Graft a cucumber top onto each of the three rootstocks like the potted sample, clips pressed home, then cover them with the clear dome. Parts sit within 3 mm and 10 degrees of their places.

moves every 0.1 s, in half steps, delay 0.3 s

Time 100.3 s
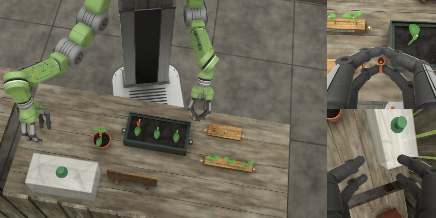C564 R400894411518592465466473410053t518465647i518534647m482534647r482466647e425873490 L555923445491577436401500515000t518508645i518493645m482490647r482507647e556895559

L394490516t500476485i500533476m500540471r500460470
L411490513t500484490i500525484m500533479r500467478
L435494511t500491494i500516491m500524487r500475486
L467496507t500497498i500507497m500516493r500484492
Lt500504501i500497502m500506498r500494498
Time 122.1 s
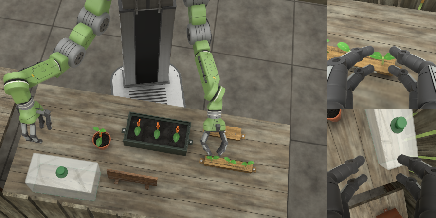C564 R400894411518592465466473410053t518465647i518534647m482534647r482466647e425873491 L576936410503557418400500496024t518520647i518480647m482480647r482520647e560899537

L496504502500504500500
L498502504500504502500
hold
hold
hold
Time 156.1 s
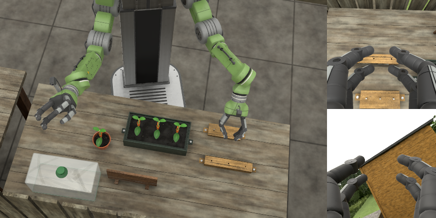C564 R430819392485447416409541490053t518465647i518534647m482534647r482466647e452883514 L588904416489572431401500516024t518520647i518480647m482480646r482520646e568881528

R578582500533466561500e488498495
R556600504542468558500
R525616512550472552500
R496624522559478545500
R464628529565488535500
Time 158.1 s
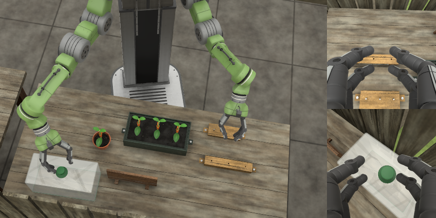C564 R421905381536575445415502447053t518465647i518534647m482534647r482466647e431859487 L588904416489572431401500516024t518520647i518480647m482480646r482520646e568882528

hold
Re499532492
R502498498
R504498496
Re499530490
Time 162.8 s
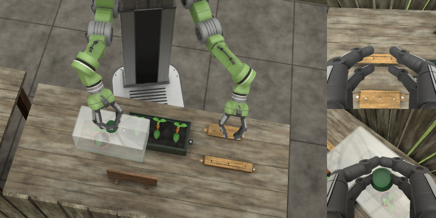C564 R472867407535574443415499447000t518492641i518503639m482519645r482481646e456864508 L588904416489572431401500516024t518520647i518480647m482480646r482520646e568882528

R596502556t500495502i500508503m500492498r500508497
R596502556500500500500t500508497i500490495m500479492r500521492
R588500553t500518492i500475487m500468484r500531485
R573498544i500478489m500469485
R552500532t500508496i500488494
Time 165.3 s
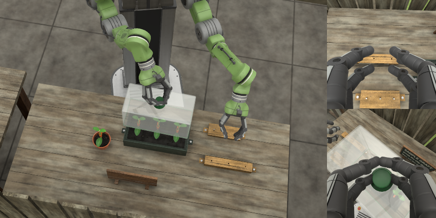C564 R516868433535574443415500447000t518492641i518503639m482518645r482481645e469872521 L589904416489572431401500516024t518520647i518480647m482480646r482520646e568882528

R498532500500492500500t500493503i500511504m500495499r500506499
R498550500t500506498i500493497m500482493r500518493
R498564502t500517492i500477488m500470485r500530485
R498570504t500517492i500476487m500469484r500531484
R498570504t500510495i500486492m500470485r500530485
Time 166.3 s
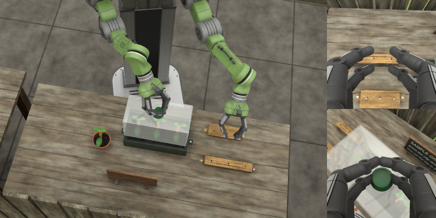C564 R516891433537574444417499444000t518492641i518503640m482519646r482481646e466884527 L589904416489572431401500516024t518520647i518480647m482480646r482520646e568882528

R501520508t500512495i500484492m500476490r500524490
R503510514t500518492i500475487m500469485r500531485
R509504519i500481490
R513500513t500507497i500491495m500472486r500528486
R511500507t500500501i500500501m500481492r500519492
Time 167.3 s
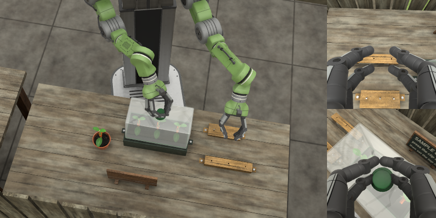C564 R519899436534574442417495444003t518488643i518507642m482519646r482481646e464888532 L588904416489572431401500516024t518520647i518480647m482480646r482520646e568882528

R489506493502500496500t500517493i500477488m500470485r500531485
Rt500510496i500486493r500530485
R496502502t500503499i500495498m500477490r500523490
Rt500496502i500504502m500486495r500514495
Rt500489504i500514505m500497499r500504499
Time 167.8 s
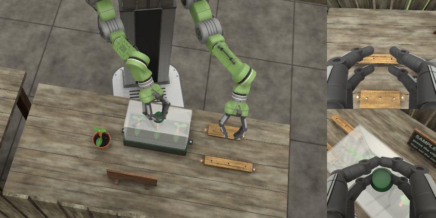C564 R517901433537574444417500444000t518492641i518503639m482518645r482482646e464888531 L589904416489572431401500516024t518520647i518480647m482480646r482520646e568882528

Rt500489504i500515506m500499500r500502500
Rt500489503i500515505m500502500r500498500
Rt500489502i500514503m500507501r500493501
Rt500490501i500512501m500509500r500491500
Rm500508500r500491500
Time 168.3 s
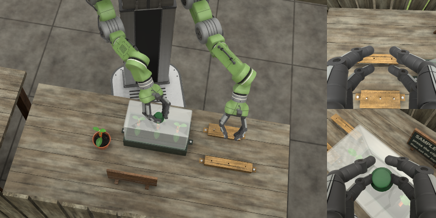C564 R517902433537574444417500444018t518482645i518516645m482520646r482480646e464888531 L589904416489572431401500516024t518520647i518480647m482480646r482520646e568882528

Rm500505500r500493500
Ri500501500r500498500
hold
hold
hold
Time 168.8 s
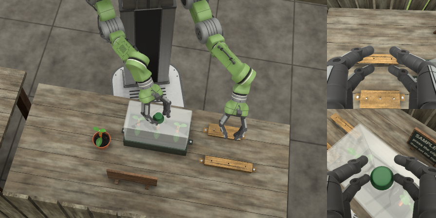C564 R516902433537574444417500444042t518471647i518529647m482529646r482470646e464888531 L588904416489572431401500516024t518520647i518480647m482480646r482520646e568882528

R499480508
R499460514
R490446521
R478444528
R451452538e486492521
R426462546e479504530 Le500500498
R412470549e479504540
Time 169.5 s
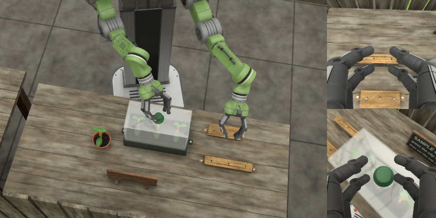C564 R516895435537574444417500444042t518471647i518529647m482529646r482471646e464886531 L589904416489572431401500516024t518520647i518480647m482480646r482520646e568882528

R414470547
R429476540
R449484530
R473494516
hold
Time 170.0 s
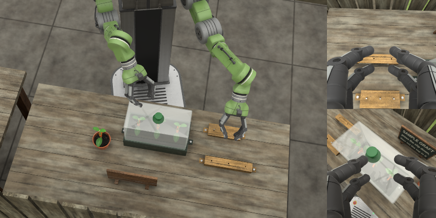C564 R498885446538574444417500444042t518471647i518529647m482529646r482471646e459885541 L588904416488572431401500516024t518520647i518480647m482480646r482520646e568881527

hold
hold
hold
hold
hold
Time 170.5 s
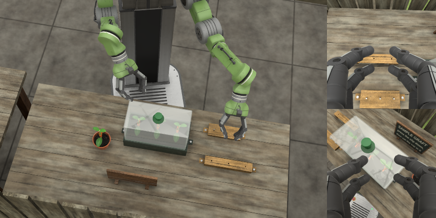C564 R491883450537574444417500444042t518471647i518529647m482529646r482471646e458884545 L589904416489572431401500516024t518520647i518480647m482480646r482520646e568881527

R500498502
hold
hold
hold
hold
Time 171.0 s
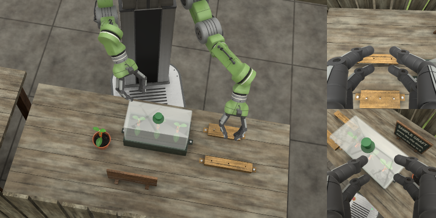C564 R491883450537574444417500444042t518471647i518529647m482529646r482471646e458884545 L588904416489572431401500516024t518520647i518480647m482480646r482520646e568881527

hold
hold
hold
hold
hold
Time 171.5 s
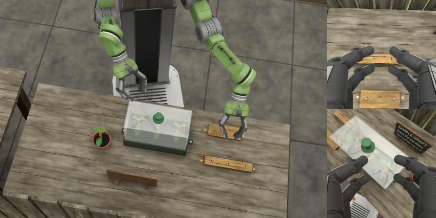C564 R491883450537574444417500444042t518471647i518529647m482529646r482471646e458884544 L588904416489572431401500516024t518520647i518480647m482480646r482520646e568881527

done
